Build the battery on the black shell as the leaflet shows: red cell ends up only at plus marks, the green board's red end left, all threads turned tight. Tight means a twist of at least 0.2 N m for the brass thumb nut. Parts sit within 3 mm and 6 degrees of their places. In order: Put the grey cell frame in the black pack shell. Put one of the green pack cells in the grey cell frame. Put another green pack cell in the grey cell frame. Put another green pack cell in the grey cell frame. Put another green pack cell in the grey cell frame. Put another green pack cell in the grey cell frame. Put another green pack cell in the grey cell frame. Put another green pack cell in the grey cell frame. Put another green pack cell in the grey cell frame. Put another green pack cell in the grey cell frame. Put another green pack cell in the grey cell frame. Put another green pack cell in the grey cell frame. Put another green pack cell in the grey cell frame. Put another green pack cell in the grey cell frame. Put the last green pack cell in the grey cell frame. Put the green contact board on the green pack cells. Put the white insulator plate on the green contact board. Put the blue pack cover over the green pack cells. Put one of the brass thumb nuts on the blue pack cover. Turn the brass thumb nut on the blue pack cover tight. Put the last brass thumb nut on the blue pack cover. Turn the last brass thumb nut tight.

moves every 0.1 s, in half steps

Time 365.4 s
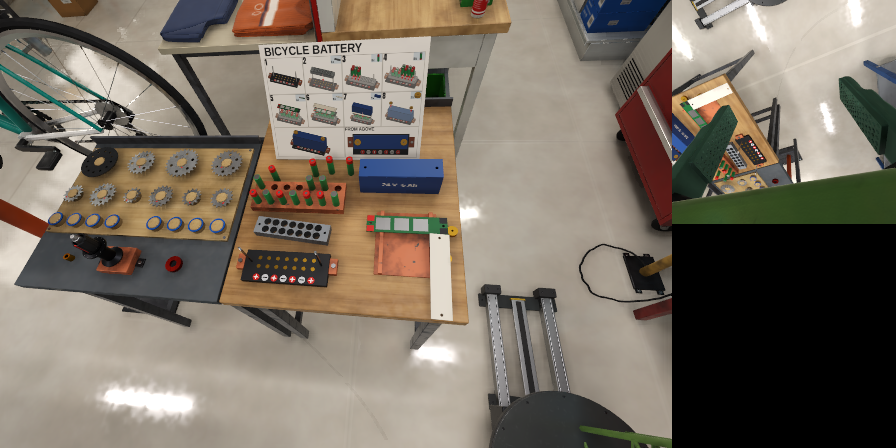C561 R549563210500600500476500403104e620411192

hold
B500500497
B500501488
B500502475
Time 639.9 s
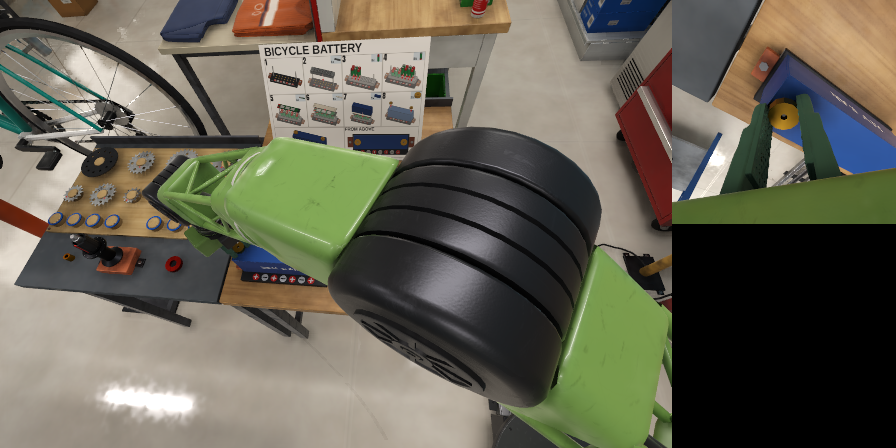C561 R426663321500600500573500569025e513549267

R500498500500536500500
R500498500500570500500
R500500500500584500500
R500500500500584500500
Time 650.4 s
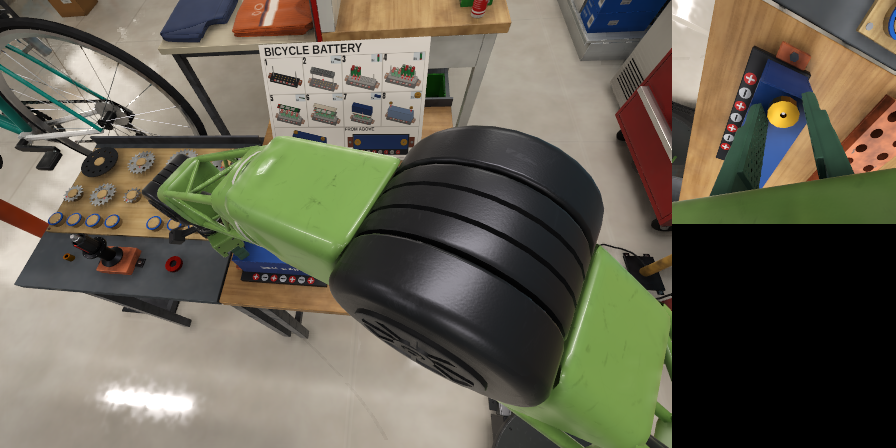C561 R426663322500600500439500579034e514548267

R498502499500418500500
R498502499500420500500
R498502499498420499500
R500502500498420499500
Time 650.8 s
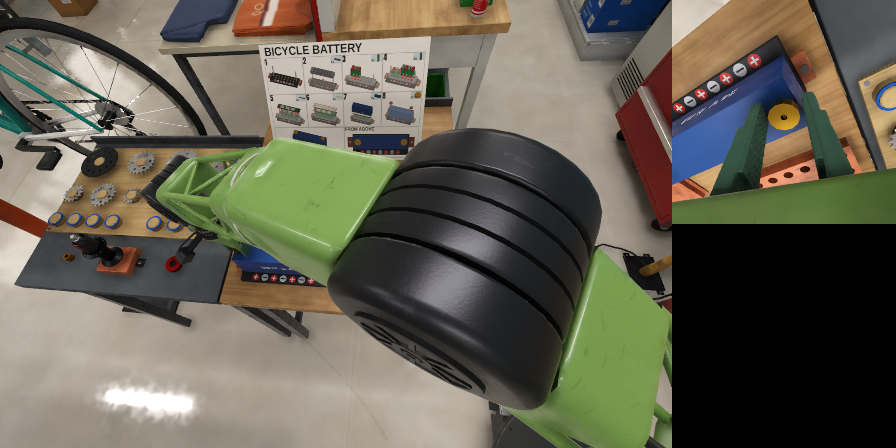C561 R426663321501600500405501530034e513549266

R502502501500420500500
R502502501500418500500
R499502502500418500500
R499502502500420500500
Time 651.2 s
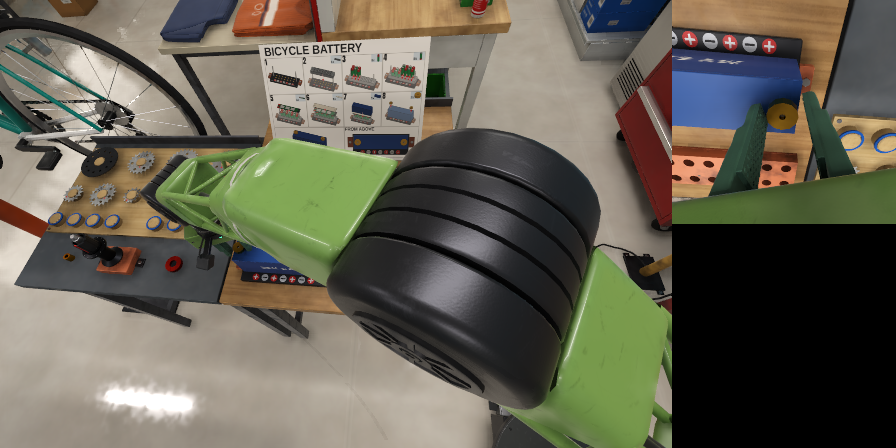C561 R425663321500600500405500470036e513548266

R502502501500420500500
R506502499500418500500
R507502497498418499500
R503502499498418499500
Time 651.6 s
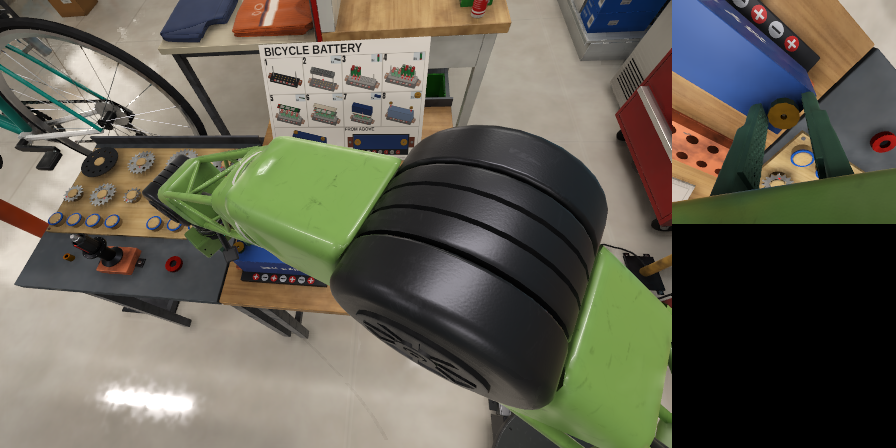C561 R426663321499600500432500426034e514548266

R500502500501418498500
R499502502500420500500
R498502499498420499500
R502502501500420500500
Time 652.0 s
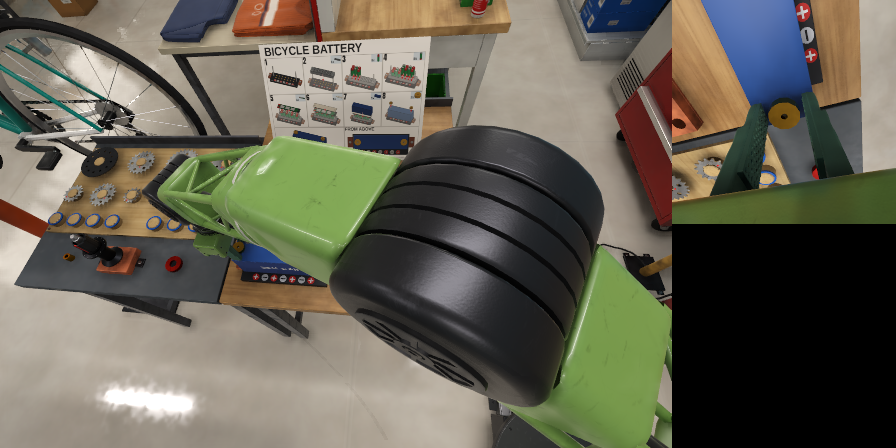C561 R426663321500600500486500401034e514548267

R500502500500418500500
R498502499500418500500
R500502500500420500500
R498502499500420500500
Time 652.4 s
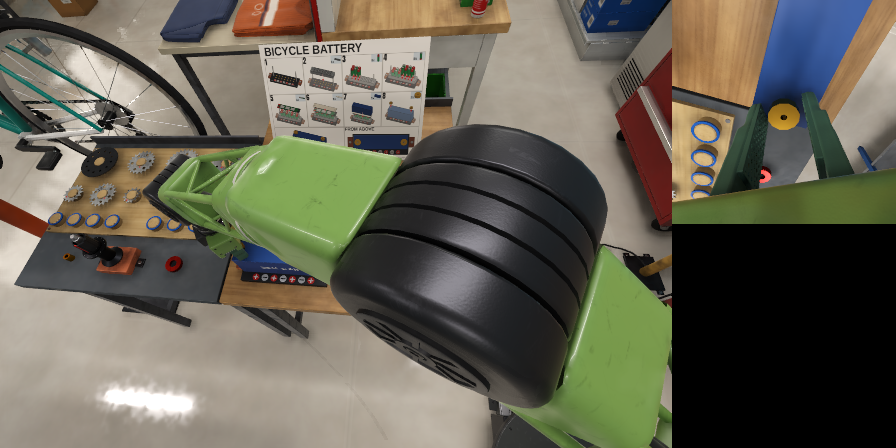C561 R426663321500600500551500414035e514548267

R498502499500420500500
R500502500500418500500
R500502500500418500500
R499502502500420500500
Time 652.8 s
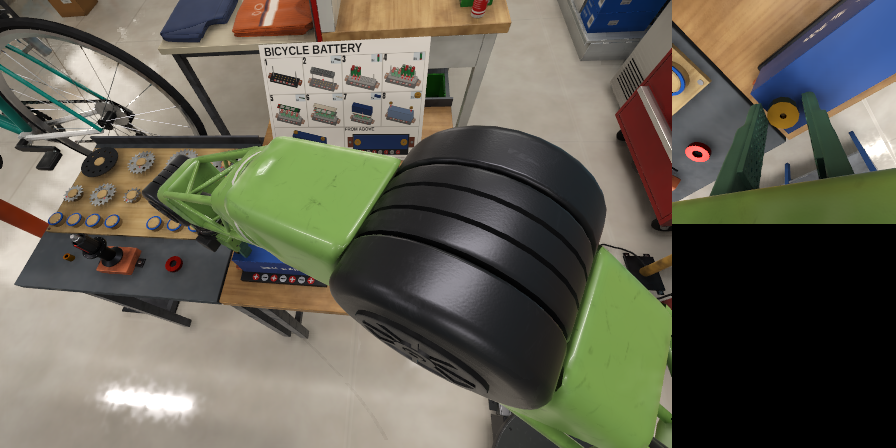C561 R426663321500600500591500459035e514548266

R500502500498420499500
R500502500498432499500
R500502500500462500479
hold
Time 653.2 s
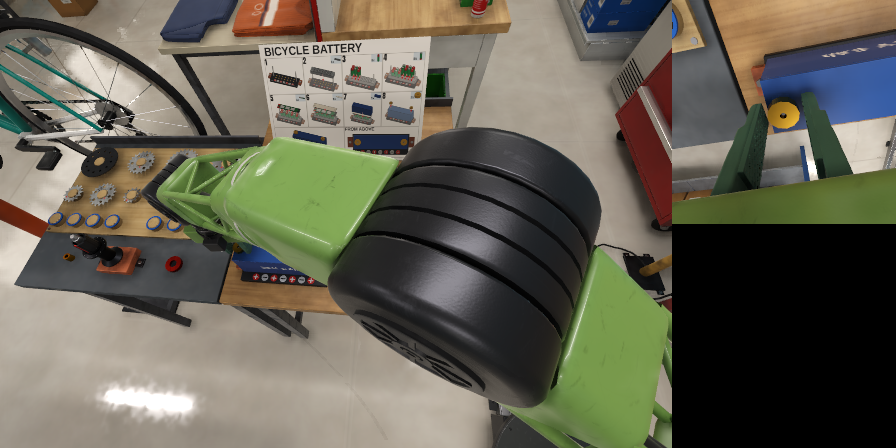C561 R426663321500600500600499497030e513549267

hold
R500500500
hold
hold
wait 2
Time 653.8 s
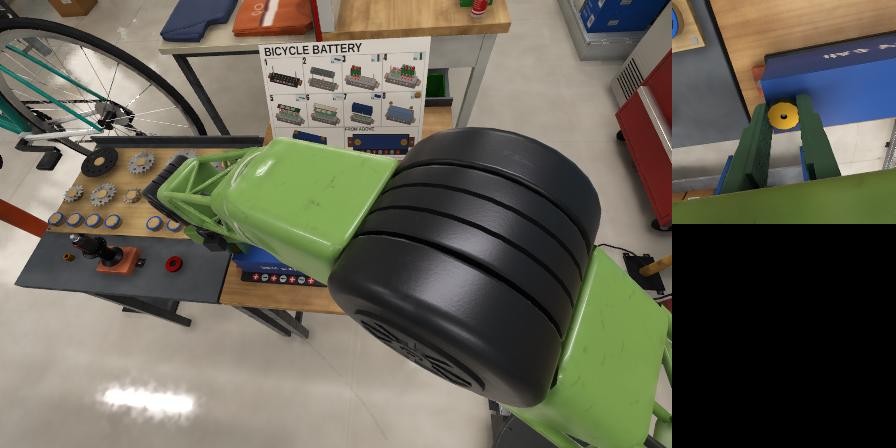C561 R426663321500600500600500497025e513549267

R500500500500536500500
R500500500500570500500
R500500500500584500500
R500500500500584500500
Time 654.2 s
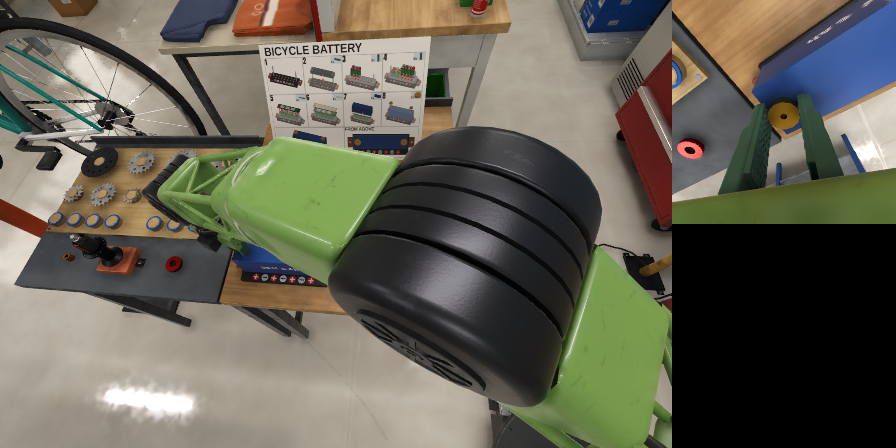C561 R426663321500600499587500451026e514548267

R500500500500584500500
R502500501500584500500
R502500501500584500500
R500500500501586498500
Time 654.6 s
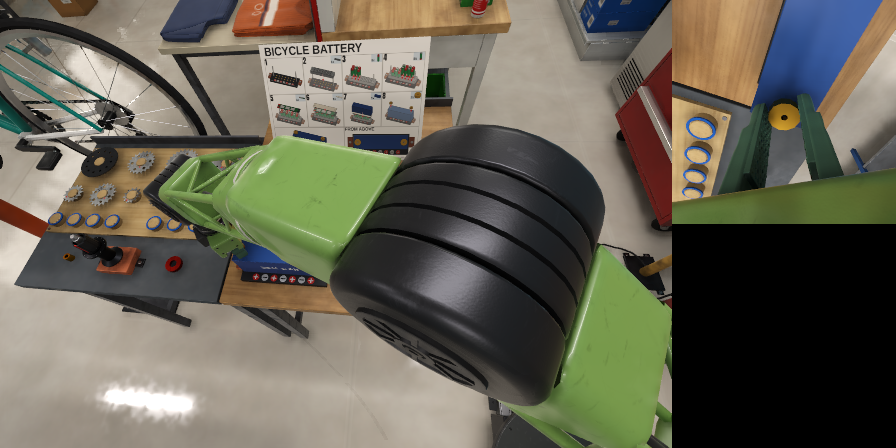C561 R426663322500600500543500410027e514548267

R500500500501584498500
R500500500500584500500
R500500500500584500500
R498498499500582500500
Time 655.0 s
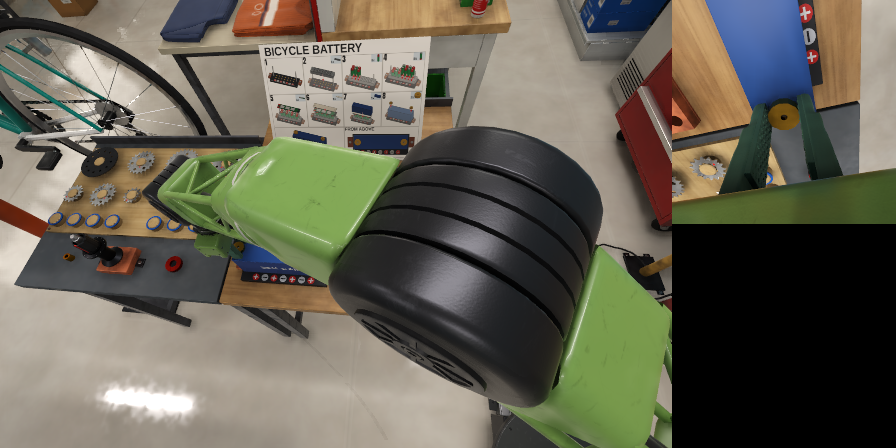C561 R426663321500600500482500402026e514548267

R500500500500584500500
R500500500500584500500
R500500500500584500500
R500500500500584500500
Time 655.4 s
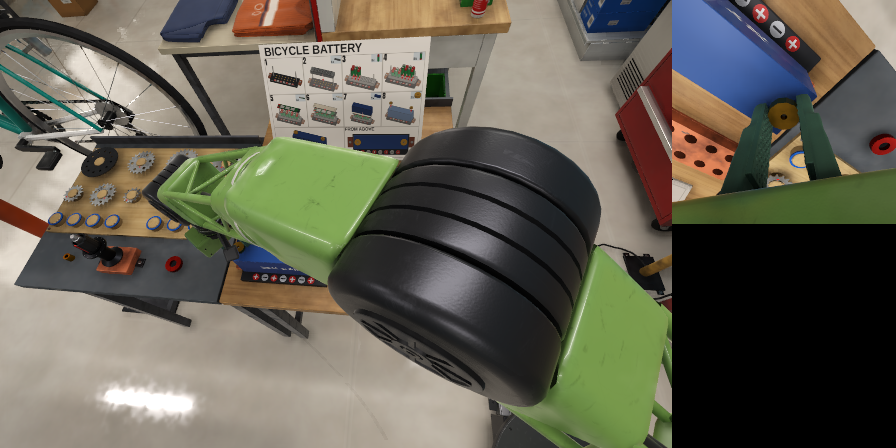C561 R426663321500600500434500425025e514548267

R500500500500584500500
R500500500500584500500
R500500500501584498500
R500500500501584498500
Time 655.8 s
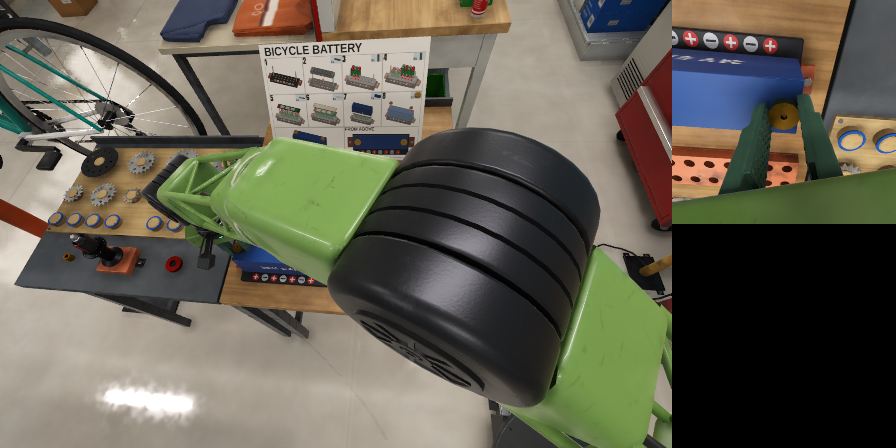C561 R426663322501600500401501485025e513549267

R500500500502574501500
R500500500502542501500
R500500500500514500500
hold
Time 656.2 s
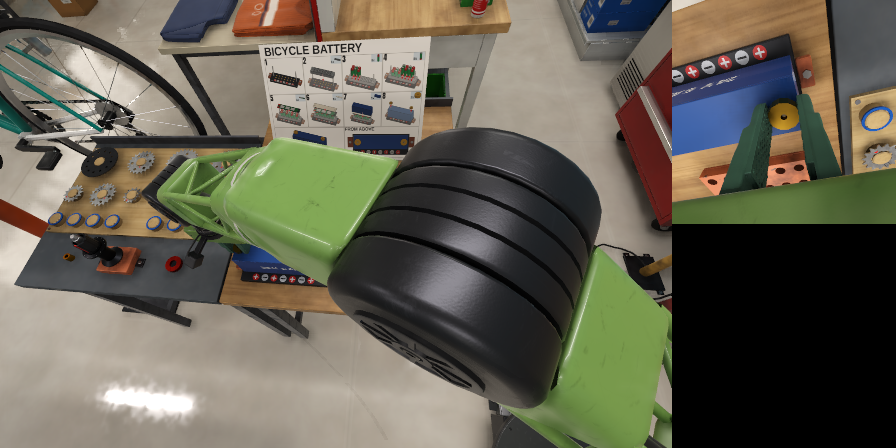C561 R426663321500600500401500512025e513548266

hold
R500500500500500500510
R500500500500500500509
hold
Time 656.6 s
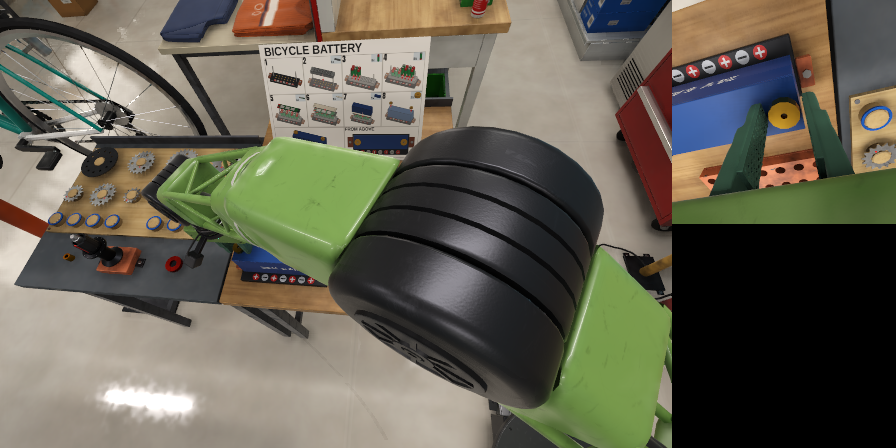C561 R426663322500600500401500511034e513548266

hold
R500502500500490500500
R500502500500460500500
R500502500500434500500
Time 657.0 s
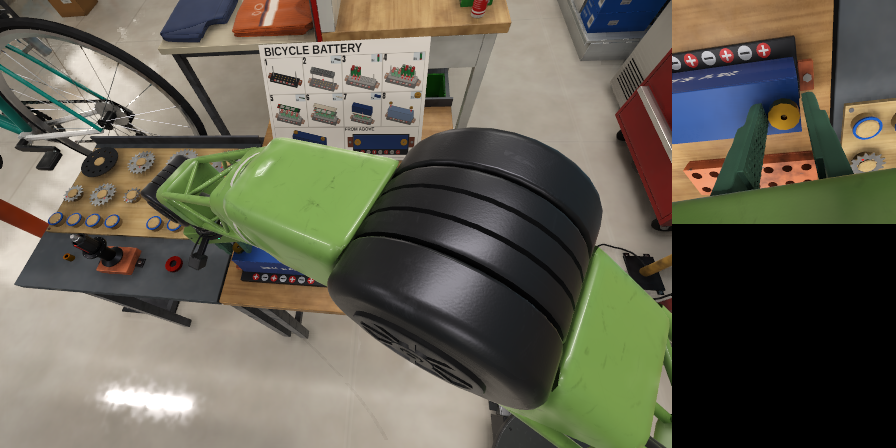C561 R426663321500600500400500499034e513548266

R500502500500422500500
R502502501500418500500
R504502501500418500500
R503502499498418499500
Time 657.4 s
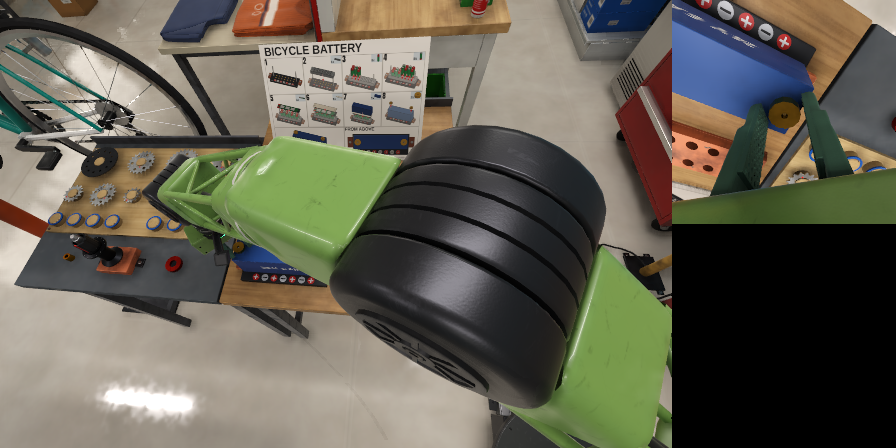C561 R426663322500600500422500437034e514548267

R500502500500418500500
R501502498500418500500
R498502499500420500500
R500502500500422500500
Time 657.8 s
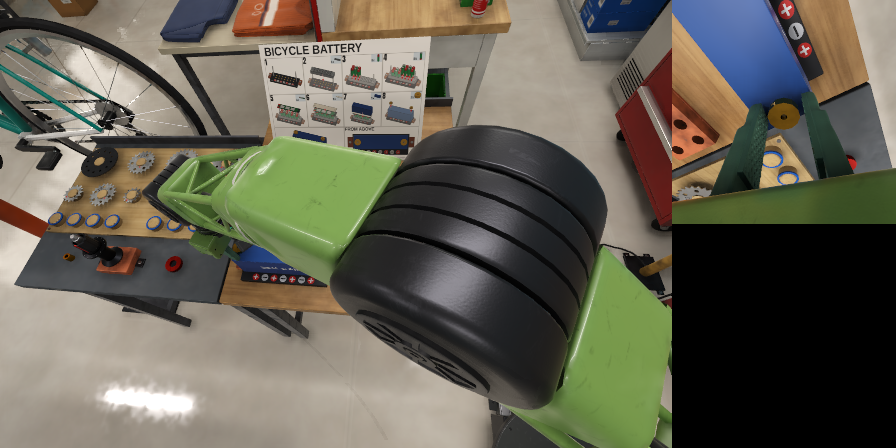C561 R426663321500600500472500404034e514548266

R500502500500446500500
R500502500500478500500
hold
R499502502500500500490
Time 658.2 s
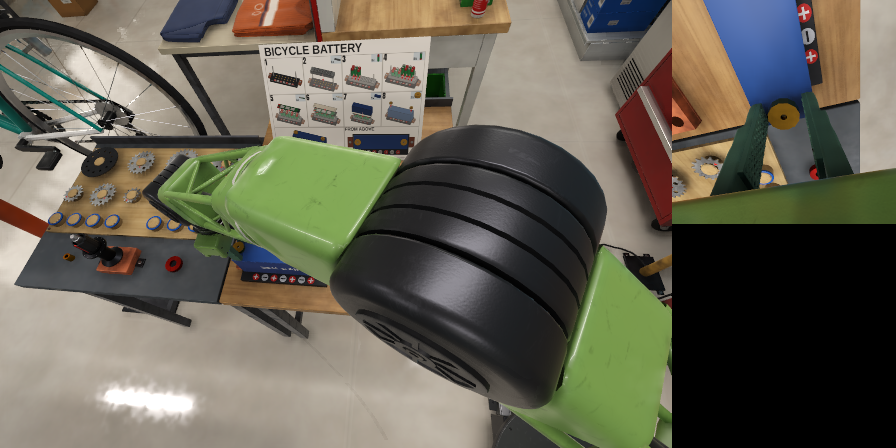C561 R426663321500600500488500401034e514548266

R499502502500500500490
R500502500500502500490
R500498500500502500488
hold
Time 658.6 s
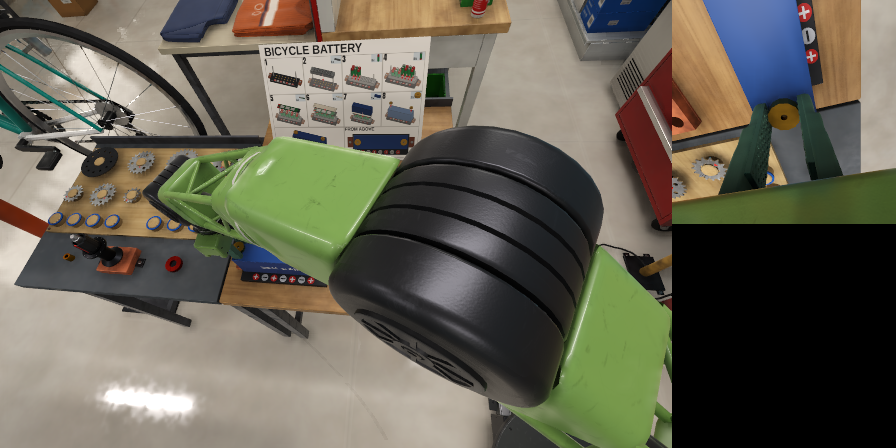C561 R426663321500600500488500401026e514548267

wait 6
R500496500
hold
hold
R500496500500534500500
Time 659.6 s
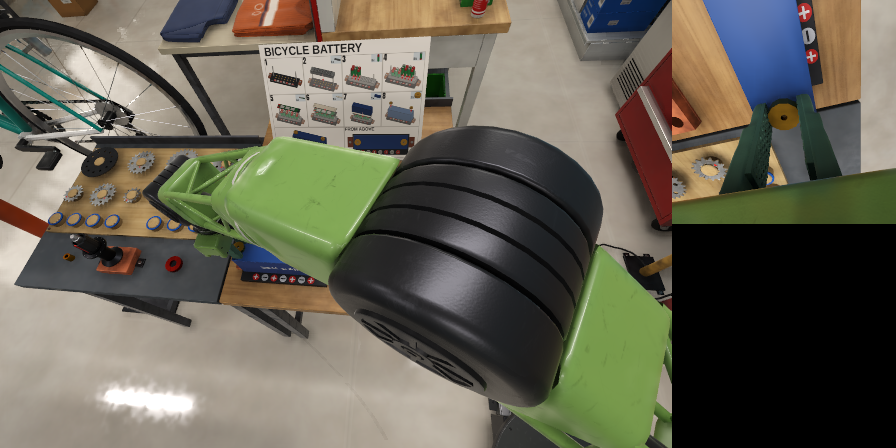C561 R426663321500600500486500401025e514548267

R500496500500566500500
R500498500500582500500
R500498500500584500500
R500498500500584500500
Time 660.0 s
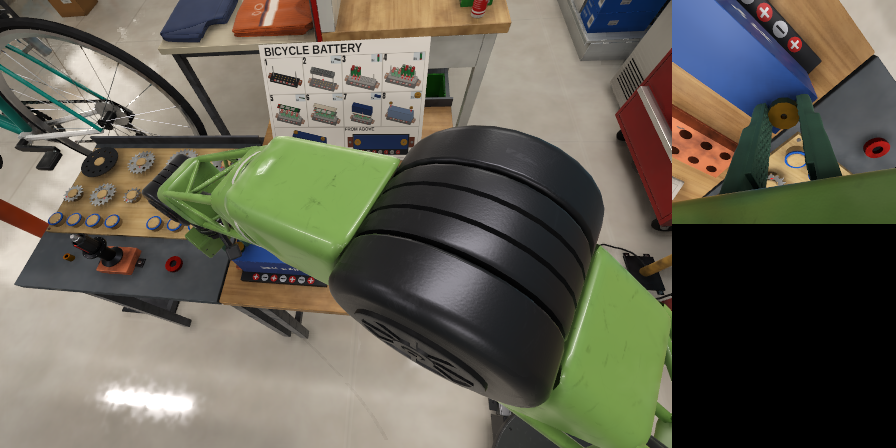C561 R426663321500600500432500427025e514548267

R500498500501582498500
R500500500501584498500
R500500500500584500500
R500500500500578500500
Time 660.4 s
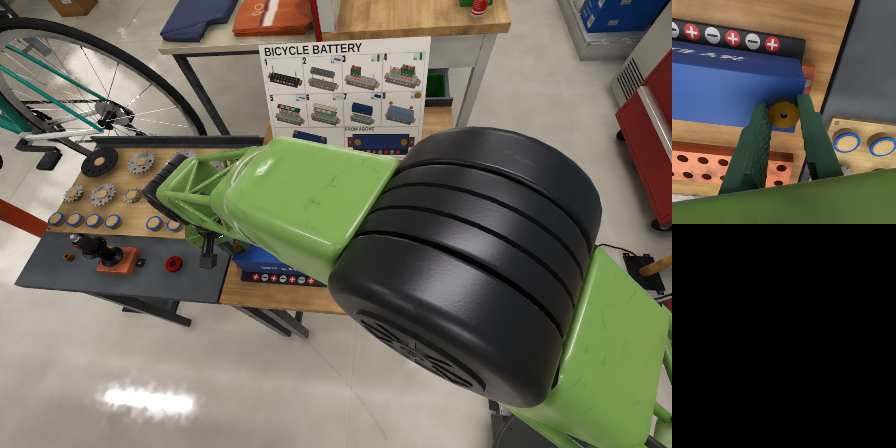C561 R426663322500600500402500479026e513548267

R500500500500572500500
R500500500502570501500
R501500498502572501500
R500500500500572500500
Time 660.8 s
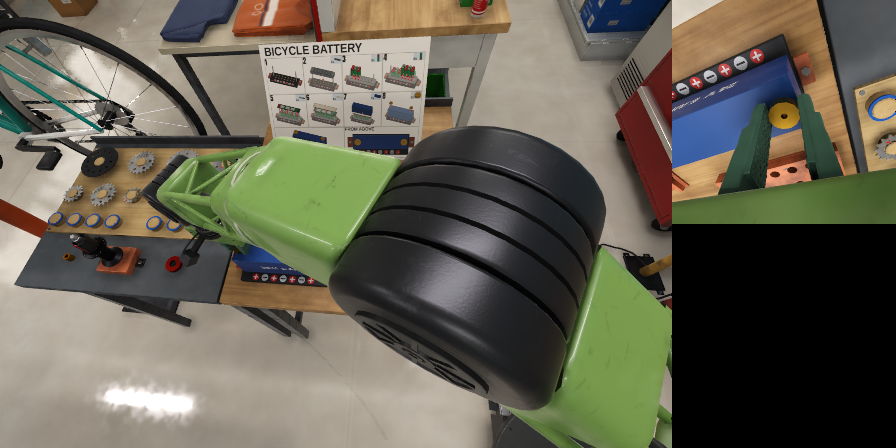C561 R426663321500600500405500530026e514548266

R500500500500572500500
R500500500500572500500
R500500500500564500500
R500500500500538500500
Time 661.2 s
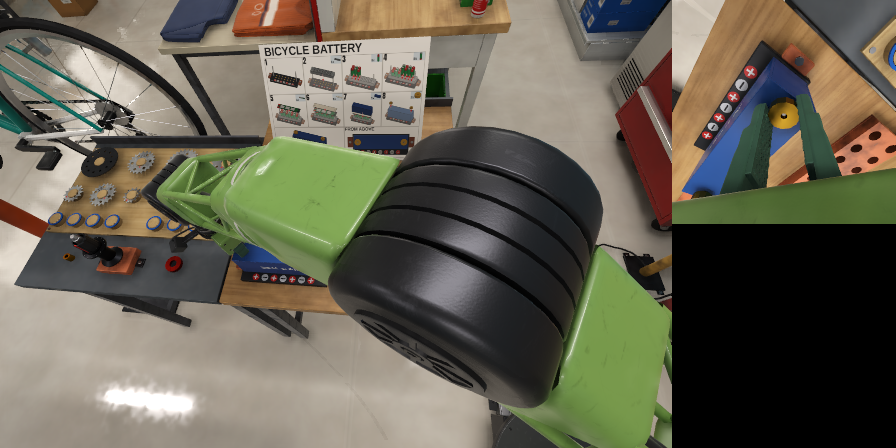C561 R426663322500600500429500571025e514548266

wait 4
R500500500
R500502500
hold
hold
R498502499500524500500
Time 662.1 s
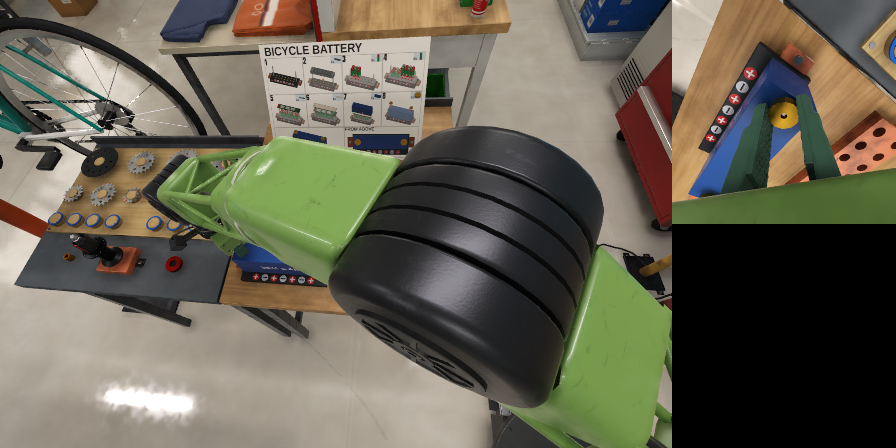C561 R426663321500600500431500572024e514548267

R498502499500546500500
R500502500500554500500
R502502501500556500500
R500502500500556500500
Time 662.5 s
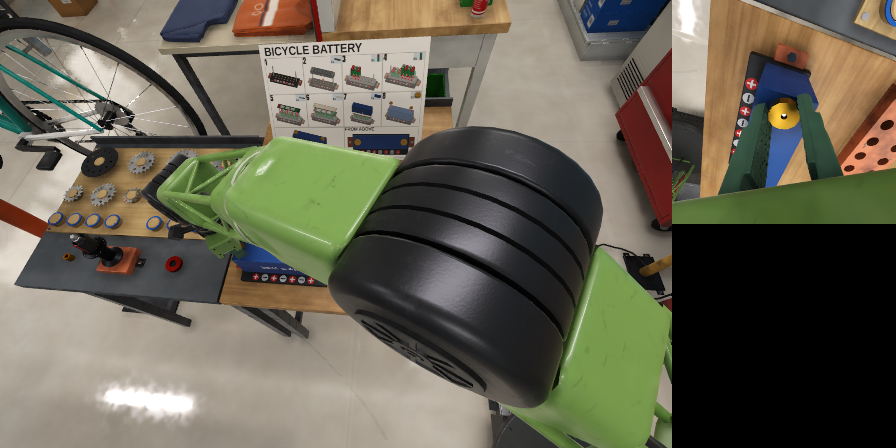C561 R426663321500600500455500589026e514548267

R500502500500554500500
R500502500500552500500
R500500500500548500500
R500500500500530500500
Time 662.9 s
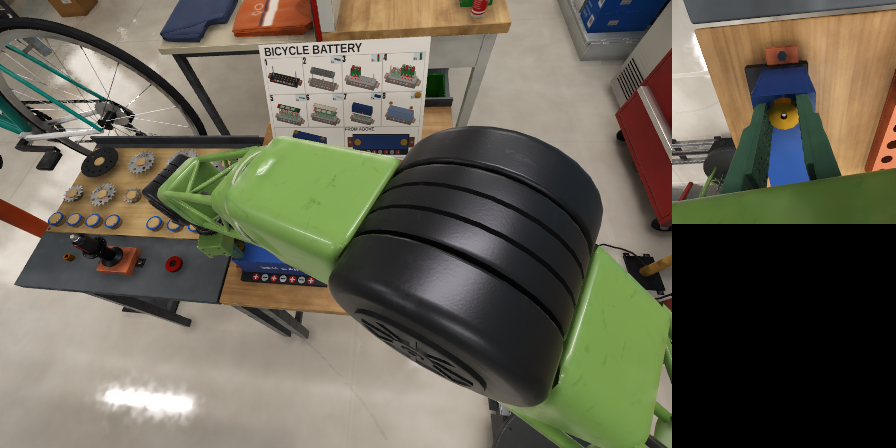C561 R426663321500600500497500600025e514548267

hold
hold
R501500498500504500512
hold
